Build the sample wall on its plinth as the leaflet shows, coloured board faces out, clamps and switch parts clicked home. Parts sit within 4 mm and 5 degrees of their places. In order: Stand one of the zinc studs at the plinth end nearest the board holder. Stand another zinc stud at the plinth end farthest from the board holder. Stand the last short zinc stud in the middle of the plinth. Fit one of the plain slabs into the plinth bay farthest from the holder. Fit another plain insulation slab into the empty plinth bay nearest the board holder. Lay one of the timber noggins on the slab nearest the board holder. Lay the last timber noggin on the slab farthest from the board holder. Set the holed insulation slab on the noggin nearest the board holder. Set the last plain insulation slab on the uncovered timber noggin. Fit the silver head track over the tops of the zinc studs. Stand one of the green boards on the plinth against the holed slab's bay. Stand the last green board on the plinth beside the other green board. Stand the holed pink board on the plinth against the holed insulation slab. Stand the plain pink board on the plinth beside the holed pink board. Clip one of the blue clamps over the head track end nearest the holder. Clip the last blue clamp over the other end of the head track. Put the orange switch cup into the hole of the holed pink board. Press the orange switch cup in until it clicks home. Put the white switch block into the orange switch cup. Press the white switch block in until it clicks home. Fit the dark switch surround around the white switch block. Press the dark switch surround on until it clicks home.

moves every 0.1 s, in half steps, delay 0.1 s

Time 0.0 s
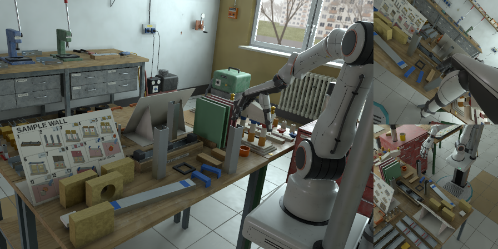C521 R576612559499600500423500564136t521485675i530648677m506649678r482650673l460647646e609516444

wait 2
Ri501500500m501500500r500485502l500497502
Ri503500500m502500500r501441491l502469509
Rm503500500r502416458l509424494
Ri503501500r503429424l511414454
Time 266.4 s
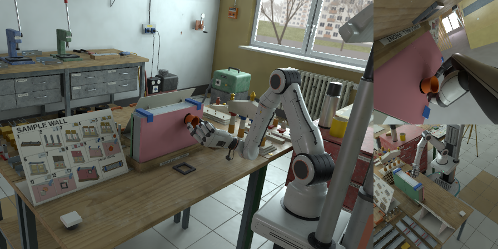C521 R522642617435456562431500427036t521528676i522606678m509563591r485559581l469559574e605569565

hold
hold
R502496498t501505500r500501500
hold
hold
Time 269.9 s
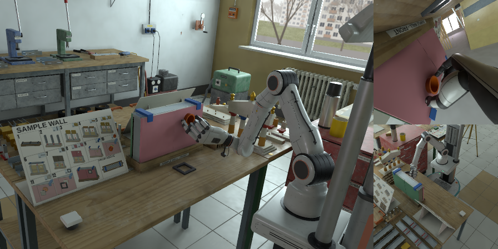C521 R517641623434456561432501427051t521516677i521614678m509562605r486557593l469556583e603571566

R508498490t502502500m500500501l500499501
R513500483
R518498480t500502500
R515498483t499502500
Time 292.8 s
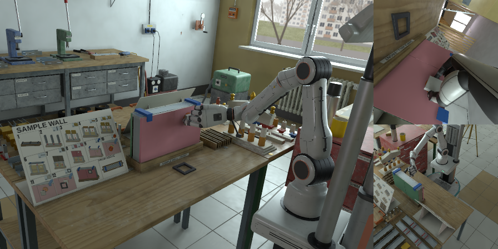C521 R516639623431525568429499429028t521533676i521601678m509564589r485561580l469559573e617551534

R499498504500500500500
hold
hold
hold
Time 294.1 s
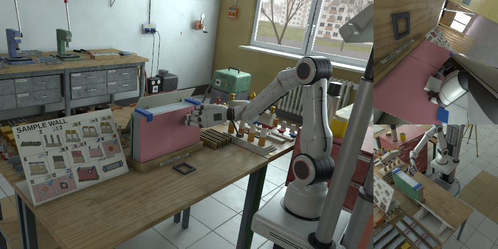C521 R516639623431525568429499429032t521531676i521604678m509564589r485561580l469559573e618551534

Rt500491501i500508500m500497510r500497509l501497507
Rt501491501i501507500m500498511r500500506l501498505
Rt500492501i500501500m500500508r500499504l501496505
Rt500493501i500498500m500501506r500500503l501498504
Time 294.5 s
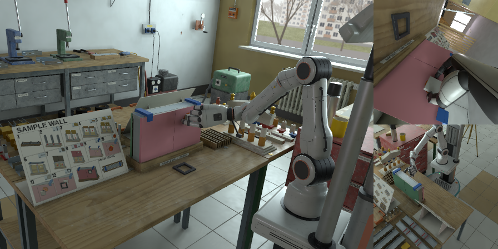C521 R516639623431525568429499429039t521526676i521612678m509561599r486558587l469557579e618551534

Rt500494501i500497500
Rm500500502r500500503l501500503
Rr500500503
Rt499496500r500500503
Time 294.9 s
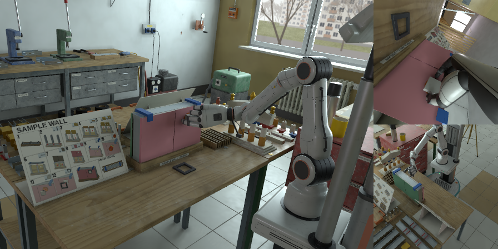C521 R516639623432525568429499429042t522523677i521610678m509562605r486558590l470555583e618551534

Rr500499502l500501501
R502500502t499497500
R516498486498498500500
R530498469t499499500
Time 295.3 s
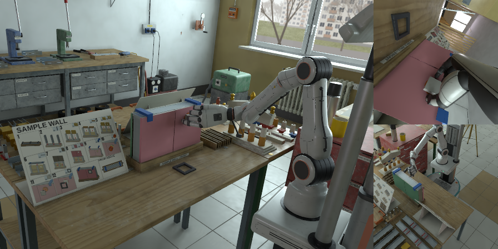C521 R516639623431525568429499429044t521520677i521610678m509562605r486557594l470556585e618550534

R525498472t500503500
R510500488t500504500
hold
hold
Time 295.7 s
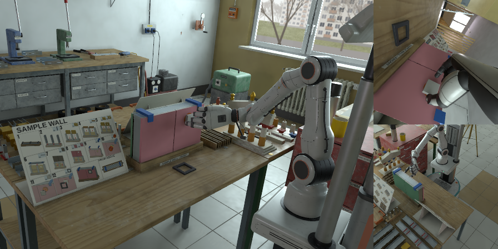C521 R520639618431526568430498429042t521522677i521610678m509562605r486557594l470556585e620549530

hold
R502498500
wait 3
R500498498
hold
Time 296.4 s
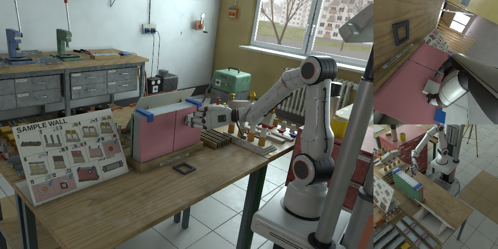C521 R520639619431526568430498429041t521523677i521610678m509562605r486557594l470556585e620549530

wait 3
Rt500506500i500495500
Rt500511500i500490500
Rt500512500i500488500
Rt500512500i500489500
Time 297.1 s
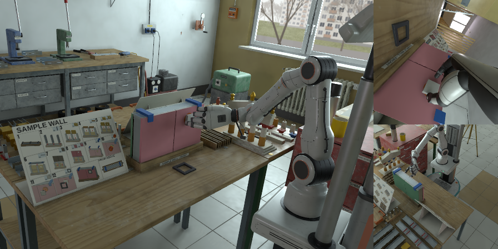C521 R520639618431526568430498429034t521528677i521605678m509562605r486557594l470556585e620549530

Rt500503499i500497500
Rt501517496i502483496m500500497r500501498l500500498
Rt500502500i500497500m500500501r500501500l501500500
Rt500501501i500498501m500500501r500500501
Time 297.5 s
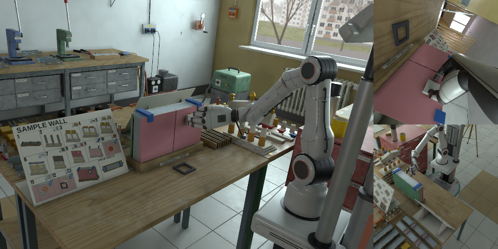C521 R520639618431526568430498429017t522540676i522594677m509562605r486557593l470556584e620549530

Rt500499500i499500500r500500501l500500501
Rt502522493i503477493m500500497r500500497l500500497
R500500502t500503499i500497499m499500500r499500500l500499500
R498500511500500498500t501511497i502490497m500500497r500500498l500500498
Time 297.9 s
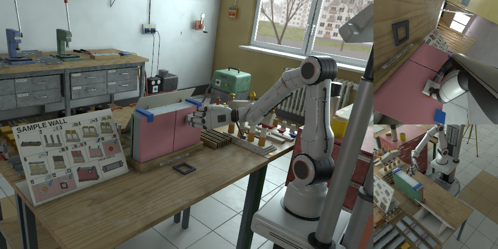C521 R520639618431526568430498429004t522548674i523585676m509562605r486557593l470556584e620549530

R495500515t499486504i498514504m500500502r500500502l500500502
R491498514t499490503i498510503
R486498513t499488503
R485498515t499491502i498508502
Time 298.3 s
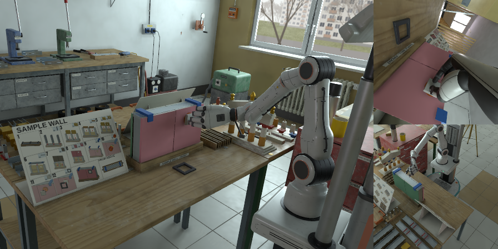C521 R519640621431527567430499429004t522548675i523585676m509562605r486557593l469555584e619550532

R480500523t499490503i498508502
R475500528t499488503i498509502
R472500531t499487504i498510503
Rt499486504i498511503
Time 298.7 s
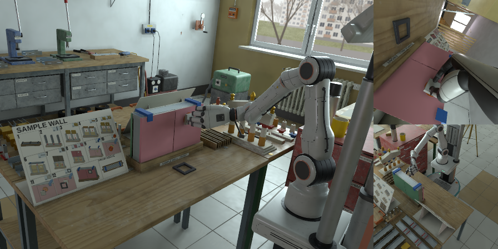C521 R519640621431527568430499429004t522548675i522586677m509562605r486557594l469555585e619550533

Rt499485504i498512503
Rt499483504i497513503
Rt499482504i497514503
R479498525t499476504i497520503
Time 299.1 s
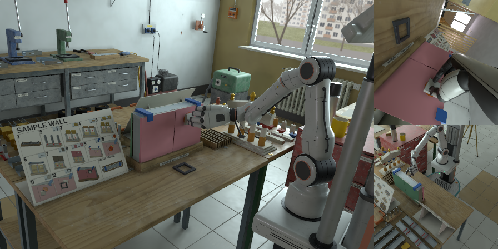C521 R519640621432527568429499429004t522548675i522586677m509562605r486557594l469555585e619550533

R496498509t499467503i497528502
R510496492t499464502i497531501
R522498479t498476500i500511499m499500500
R527500472t500506499i501492499m499500500
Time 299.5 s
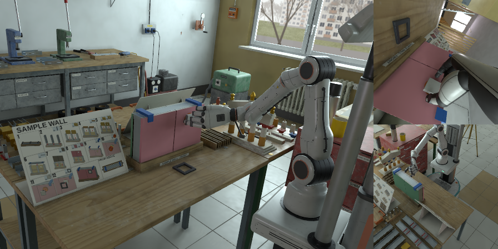C521 R520640620431526568429499429050t521517678i519614679m509562605r486557594l469555585e619550531

R516498486t501516499i502488500m500501500
R505500497i501490500m501500500
hold
Rt500503500
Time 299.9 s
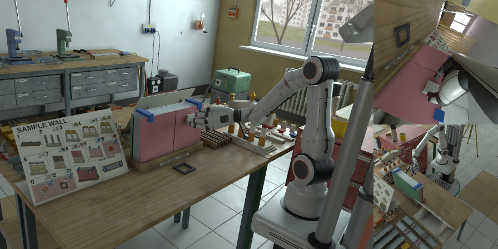C521 R523640617431526568430499429031t522530677i522602678m509562605r486557594l469555585e621549528

hold
hold
hold
R504494471506486499500t500498500i500502500
R508490441509472496500t500492500i500508500
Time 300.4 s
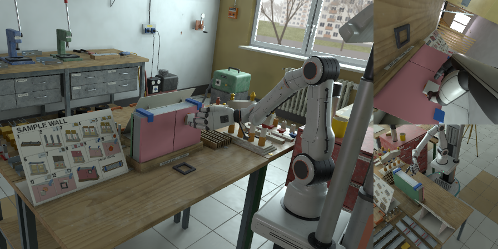C521 R523640617431527568430499429029t521532677i522601678m509562605r486557594l469555585e621549528

R513496428511466496500t500487500i500513500
R516506423511464496500t500484500i500516500
R519510424511464494500t500483500i500516500
R519510426509464494500
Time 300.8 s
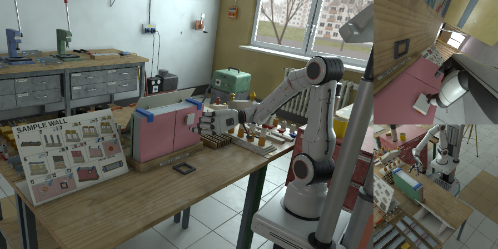C521 R525639601418524552448507415047t521519677i522614678m509562605r486557594l469555585e624548525

R516508433509462496500
R516506441511462496500
R516504450511462496500
R515502454513464495500
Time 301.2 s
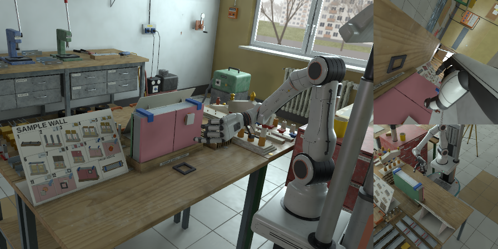C521 R528641585408524530473517405064t521508677i521624678m509562605r486557594l469555585e624548524

R514502460513464495500
R515500466514462497500
R515500474514464497500
R515498476516464497500
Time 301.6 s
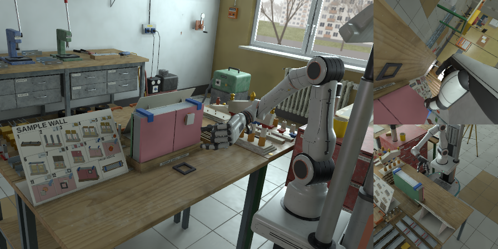C521 R532642575403524507500527404064t521508677i522625678m509562605r486557594l469555585e623548525

R514498481516464497500
R515500485515464495500
R515504485515464495500
R515506485515464495500
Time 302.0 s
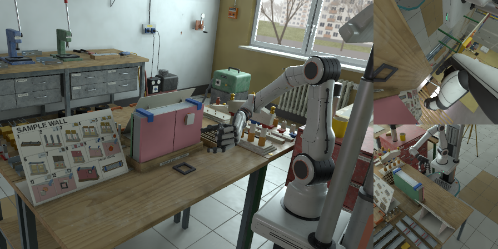C521 R535642569405528485525538411064t521508677i522625678m509562605r486557594l469555585e622549528

R513508485513464495500
R511510485513464495500
R511512485515464495500
R512512487515466495500
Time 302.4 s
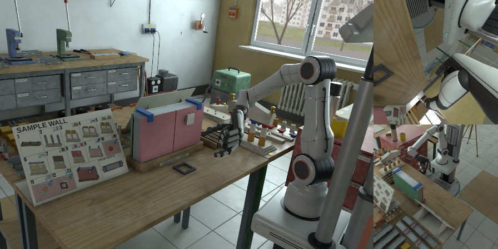C521 R539644565413534464549546426064t521508677i522625678m509562605r486557594l469555585e619550531

R510512488513466495500
R508512488513464495500
R508514488513464495500
R508516488514464497500
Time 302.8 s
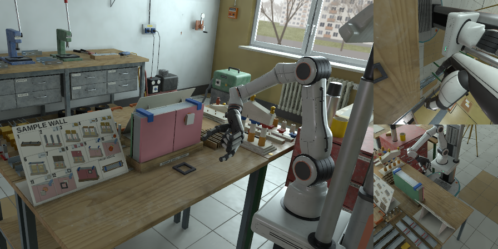C521 R542647561427542446568551447064t521508677i522625678m509562605r486557594l469555585e616550533

R506514491514464497500
R507514492511464496500
R505514493511466496500
R503514493511466496500
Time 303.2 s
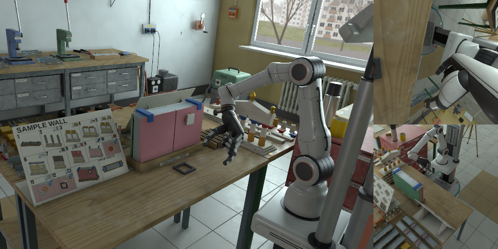C521 R544651558445549433580553473064t521508677i522625678m509562605r486557594l469555585e611552534

R501512494512466498500
R499512494512464498500
R499510496511464496500
R497510497511466496500
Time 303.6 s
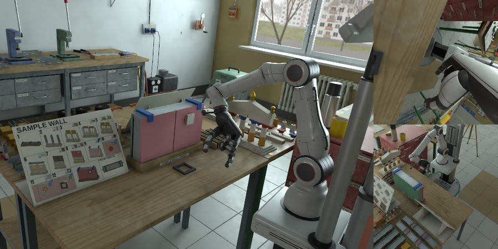C521 R545655557466557425585552501064t521508677i522625678m509562605r486557594l469555585e607553534

R496510499512464498500
R496510499510464498500
R496510501509464496500
R495510503511466496500
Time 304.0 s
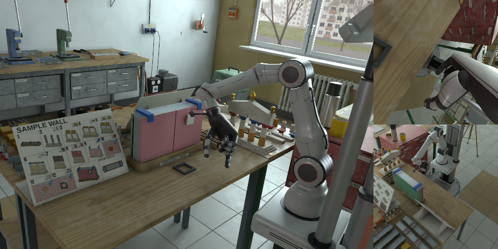C521 R546658556489564424582549529064t521508677i522625678m509562605r486557594l469555585e602554533

R493510504511466496500
R493510506511466496500
R493510508511466496500
R491508508509466494500
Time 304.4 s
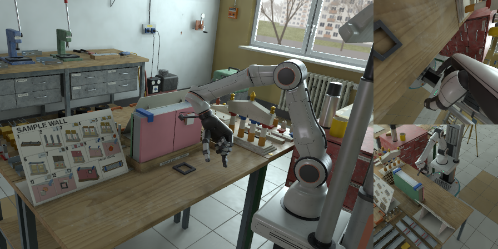C521 R545661558512570429573543554064t521508677i522625678m509562605r486557594l469555585e597556532

R490506510511464494500
R490508512511464494500
R491508514511464494500
R489508517511466494500
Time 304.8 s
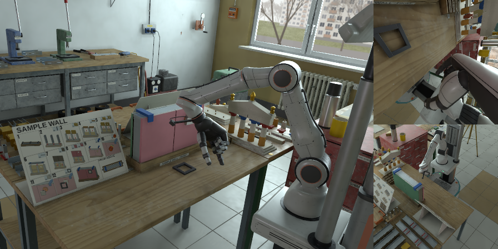C521 R544663560533574441557534575064t521508677i522625678m509562605r486557594l469555585e592557530

R485506517513466493500
R485506517513466493500
R484506520511466494500
R484506522511464494500
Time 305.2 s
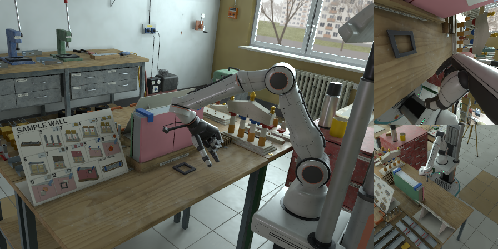C521 R542665565551575459537524590064t521508677i522625678m509562605r486557594l469555585e587559528

R482506520513466493500
R482506520512466491500
R480506523512466491500
R478508523512466491500
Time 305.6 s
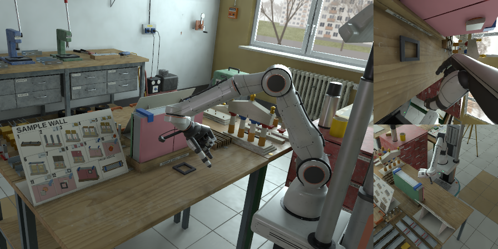C521 R538667571564574481512515598064t521508677i522625678m509562605r486557594l469555585e584561525

R476508523512466491500
R476510521512466491500
R476512521510464492500
R474512520510464492500
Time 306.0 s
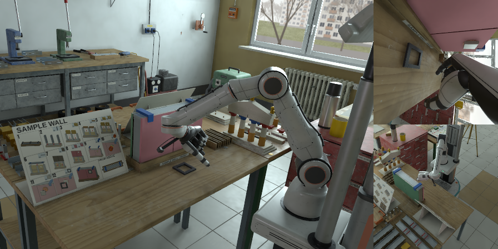C521 R532668578572570505487506599064t521508677i522625678m509562605r486557594l469555585e580562523

R471510518510466492500
R470512514510464490500
R468516511508464490500
R465516507508464490500
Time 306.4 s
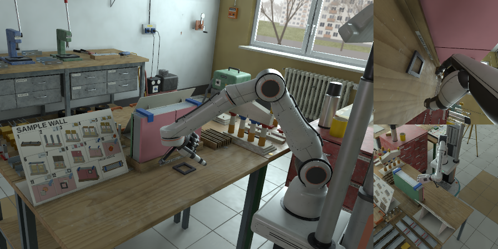C521 R526671583572562530461501592064t521508677i522625678m509562605r486557594l469555585e577564520

R464516504508464490500
R463520500506466491500
R464528495504468491500
R470532494505472493500
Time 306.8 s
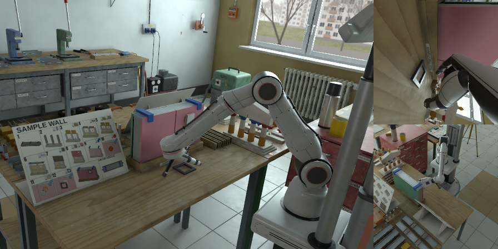C521 R516675585566554552438500579064t521508677i522625678m509562605r486557594l469555585e574567518

R485522495503484497500
R498506498500494500500
hold
hold
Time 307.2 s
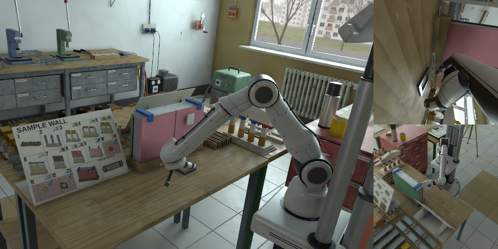C521 R512679585561550562428501569064t521508677i522625678m509562605r486557594l469555585e571569517

hold
hold
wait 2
R505498503
hold
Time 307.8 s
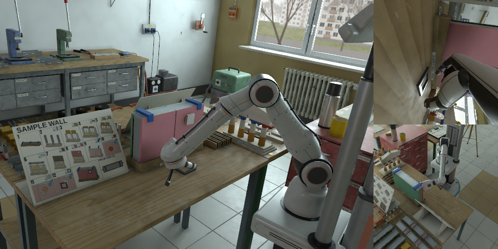C521 R512679585561550562428501569064t521508677i522625678m509562605r486557594l469555585e571568517

hold
hold
R500518500
R500538502
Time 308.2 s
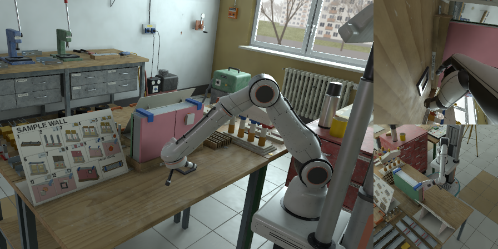C521 R512680585560550562428501569064t521508677i522625678m509562605r486557594l469555585e572568517

R500542502
R502532502500500502500
R502518500
R502506500
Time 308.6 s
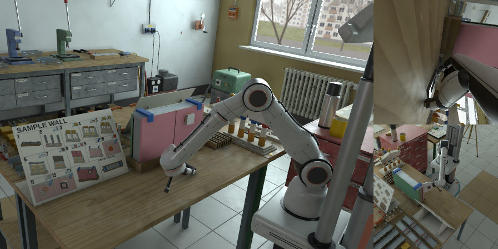C521 R511688586561550562428501570064t520508677i520624678m509562605r486557594l469555585e567573518

Ri501501500
Rt502500500i502501500
Rt502502500i502499500
Rt502508500i502493500
Rt502511500i501488500
Rt502512500
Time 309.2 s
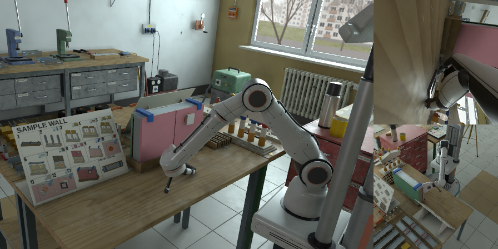C521 R511688586560550562428500570061t519511677i520623678m509562605r486557594l469555585e566573518

Rt502501500i501498500
Rt503506500i502494500m500500498r500500498l501500498
Rt503509500i503490500m500499495r500500496l501501496
Rt503511500i503488500r500500496
R504498501t503511499i503487499m500500495r500500496l501501496
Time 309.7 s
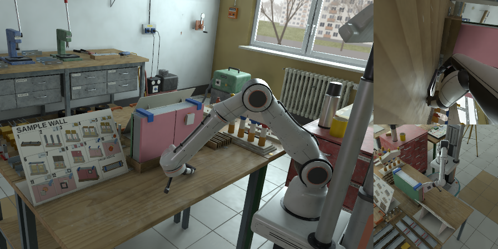C521 R511688586560550562428500570050t519517677i520617678m509561602r486557591l470556582e566573518

R508478498m500500495r500500496l501501497
R511452496498502500500t502511499r500500496l501501497
R520434490491510508500t500512499m500500496r500501496l500501497
R531434483487520515500m500500496r500501496l500501497
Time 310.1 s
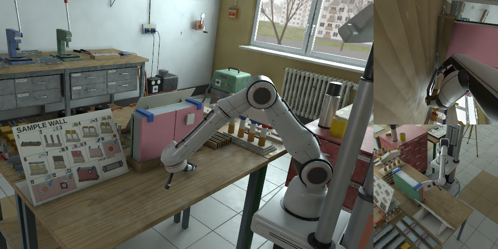C521 R513681585561552561429500571050t521517676i522615678m509561596r486557586l470557578e570570517

R532442485484526520500
R529452490482528520500m500501496r500501496l500501497
R525460493484528520500
R525460493486528521500
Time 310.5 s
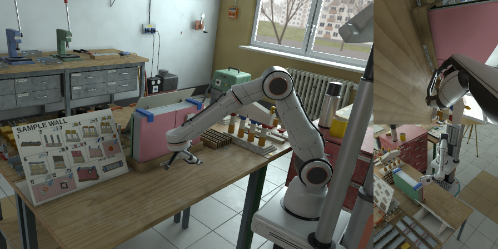C521 R519671581561567542443500582050t521517676i522615678m509562591r486558582l470559574e582561517

R525460493487528523500m500502498r499502498l500501498
R525460493487530525500
R525460495489528523500
R525460495490526522500
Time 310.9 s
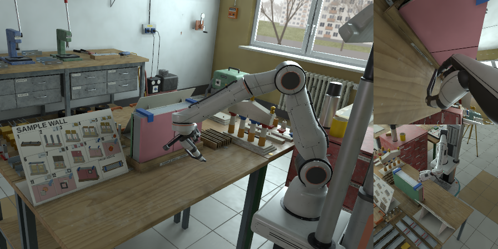C521 R523663578554581522462500593051t521517676i522615678m509564589r486560579l469560572e592555518

R526458498493528524500
R526458505493528526500
R523458511495528526500
R522460516495528526500
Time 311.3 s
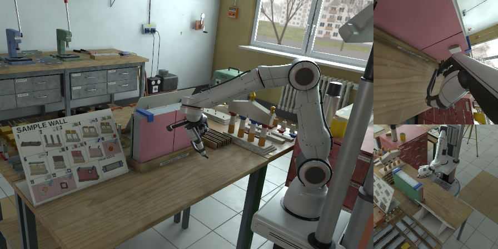C521 R528655577540591507482501598051t521517676i522615678m509564589r486560579l469560572e603551518

R519464523497528525500
R516466529500526527500
R511472532502526526500
R509476535503528526500
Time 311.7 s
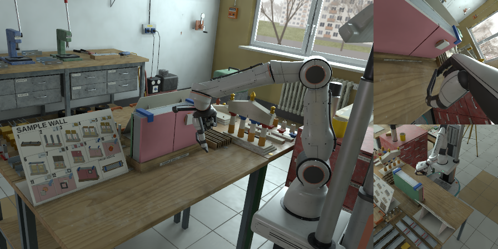C521 R530648582521598499502501600051t521517676i522615678m509564589r486560579l469560572e612549517

R506480538503528526500
R504484538505526525500
R502486538507526525500
R500488539509526525500
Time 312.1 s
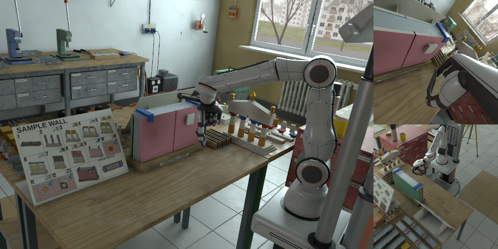C521 R530644590501600499523501597051t521517676i522615678m509564589r486560579l469560572e616548517

R500490537509526525500
R500490537511528524500
R497490535513526524500
R497492535513526524500
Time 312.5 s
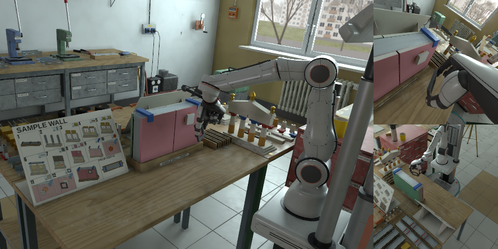C521 R528642599483598508543501590051t521517676i522615678m509564589r486560579l469560572e618548517

R497494535513528524500
R495494536515528521500
R490494539517526521500
R483492545518526519500
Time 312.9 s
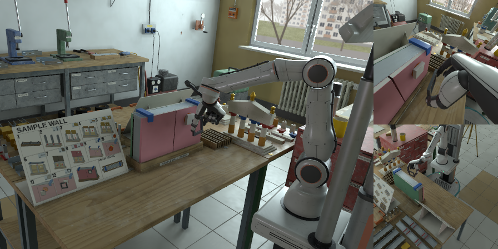C521 R526640608469592523560501580051t521517676i522615678m509564589r486560579l469560572e616548518

R477492546513520514500
R471496545510512508500
R482498530
hold
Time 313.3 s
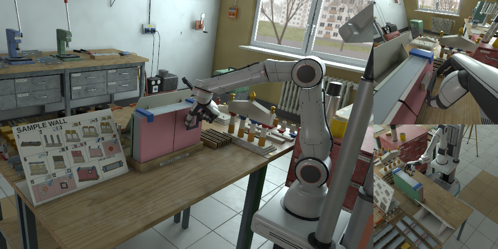C521 R520639619465587535570500571051t521517676i522615678m509564589r486560579l469560572e609550522

hold
R503498497500500502500
hold
hold
